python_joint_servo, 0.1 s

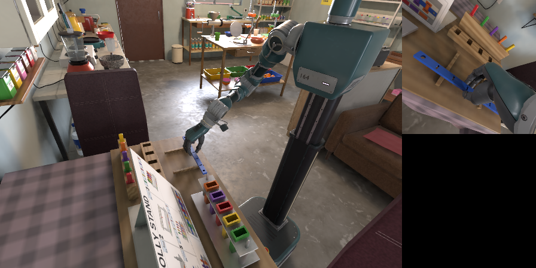R joints -19 35 -7 118 5 -61 41, 395 -267 49, 1 -1 -100, 97 -25 1, 15, tips 14 36 125, 21 66 127, 3 66 128, -10 40 66, -22 39 59. Torso joints 847. Camera 851 315 673, -52 -62 -58, -79 61 6
arm.servo_j([-0.340, 0.603, -0.121, 2.062, 0.094, -1.071, 0.718])
arm.gripper.move(0.015)
arm.move_thumb(0.014, 0.036, 0.125)
arm.move_index(0.021, 0.066, 0.127)
arm.move_middle(0.003, 0.066, 0.128)
arm.move_ring(-0.010, 0.040, 0.066)
arm.move_little(-0.022, 0.039, 0.059)
torso.move(0.847)

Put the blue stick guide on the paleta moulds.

arm.servo_j([-0.319, 0.644, -0.100, 2.178, 0.144, -1.199, 0.729])
arm.gripper.move(0.000)
arm.move_thumb(0.014, 0.043, 0.123)
arm.move_index(0.021, 0.063, 0.126)
arm.move_middle(0.003, 0.062, 0.126)
arm.move_little(-0.021, 0.039, 0.060)
